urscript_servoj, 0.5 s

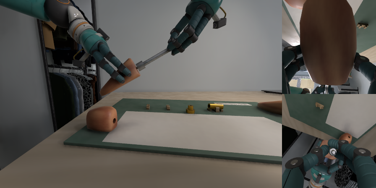R joints 114 79 -56 116 -69 67 48, 495 -87 220, 20 56 -80, -91 -19 -36, 1, tips 0 -8 145, 12 6 146, -12 16 147. L joints 128 76 -94 109 -42 44 39, 494 44 144, -2 -72 -70, 100 -3 0, 75, tips 0 47 145, 12 -46 146, -12 -44 146. Torso joints 345. Base. Head 0 10. Camera 183 0 143, 98 0 -18, 0 -100 0
servoj([1.9854, 1.3814, -0.9840, 2.0167, -1.2126, 1.1699, 0.8445]) # right
rq_move(252) # right
set_thumb([0.000, -0.008, 0.145]) # right
set_index([0.012, 0.006, 0.146]) # right
set_middle([-0.012, 0.016, 0.147]) # right
servoj([2.2372, 1.3234, -1.6454, 1.9102, -0.7291, 0.7677, 0.6792]) # left
rq_move(104) # left
set_thumb([0.000, 0.047, 0.145]) # left
set_index([0.012, -0.046, 0.146]) # left
set_middle([-0.012, -0.044, 0.146]) # left
set_torso([0.345])
set_base([0.000, 0.000, 0.0000])
set_head([0.0001, 0.1762])

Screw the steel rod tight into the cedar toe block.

servoj([2.0429, 1.1905, -1.1213, 1.5498, -0.7754, 1.4856, 1.4216]) # right
rq_move(255) # right
set_thumb([0.000, 0.004, 0.139]) # right
set_index([0.012, -0.001, 0.143]) # right
set_middle([-0.012, 0.003, 0.142]) # right
servoj([2.2363, 1.3246, -1.6449, 1.9105, -0.7281, 0.7677, 0.6784]) # left
rq_move(134) # left
set_thumb([0.000, 0.001, 0.131]) # left
set_index([0.012, -0.007, 0.138]) # left
set_middle([-0.012, -0.005, 0.137]) # left
set_base([0.000, 0.000, -0.0003])
set_head([-0.0014, 0.1766])
